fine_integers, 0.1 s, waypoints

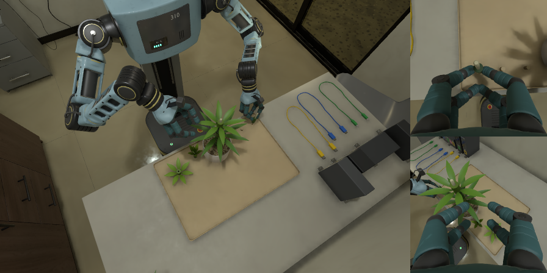R 490 -104 305, 48 47 -74, 70 -71 0, 30, tips 19 -23 131, 19 23 131, -19 23 131, -19 -23 131. L 457 220 56, 50 -3 -87, -6 -100 0, 9, tips 18 12 129, 19 -13 130, -19 -4 127, -19 5 127. Base. Camera 777 -221 908, -36 22 -91, 50 87 1
49007,-10408,30535,-24977,-10155,-9651,3019,1858,-2314,13089,1857,2325,13091,-1857,2350,13120,-1857,-2289,13072,45708,22022,5553,30190,-945,8030,894,1800,1183,12866,1857,-1332,13015,-1857,-405,12697,-1857,504,12673,0,0,0

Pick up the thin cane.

49601,-17509,21945,-24601,-10871,-9358,3011,1858,-2365,13085,1857,2361,13081,-1857,2340,13126,-1857,-2230,13008,45788,19892,14741,29744,-2879,7892,0,1822,-1818,10960,1857,3178,9210,-1857,3172,9499,-1857,-2941,9602,-14,26,3
